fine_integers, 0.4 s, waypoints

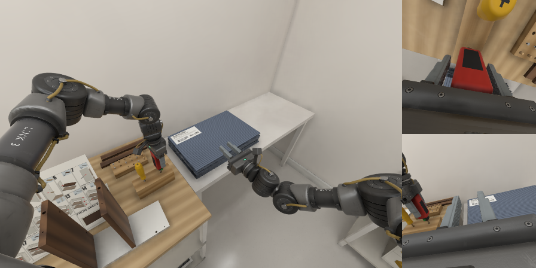R 636 21 254, 69 73 0, 73 -69 0, 32. L 579 318 157, -1 1 -100, 58 81 0, 66. Base. Head 12 42. Camera 132 18 770, 73 16 -67, 21 -98 0
63646,2137,25368,-17443,-7494,-17371,3187,57908,31784,15743,-9614,-29776,-67,6625,0,0,0,2161,7316

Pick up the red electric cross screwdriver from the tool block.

63610,2130,25368,-17438,-7490,-17369,3187,57840,31794,15463,-9630,-29788,-65,2625,-1,0,1,2133,7316
